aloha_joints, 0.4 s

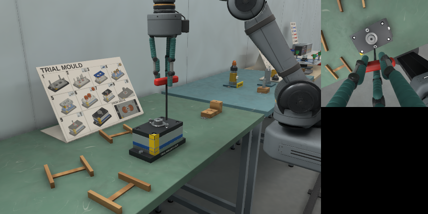R joints -82 60 25 55 -44 124 140, 436 288 245, 0 -2 -100, 30 -95 2, 30. Torso joints 696. Base. Camera -64 922 411, 60 -74 -30, -77 -63 -1
[-1.423, 1.051, 0.442, 0.963, -0.775, 2.170, 2.445, 0.23, 0.696, 0.000, 0.000, 0.000]

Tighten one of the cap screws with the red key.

[-1.304, 0.905, 0.355, 1.102, -0.705, 2.073, 1.664, 0.16, 0.695, 0.000, 0.000, 0.000]
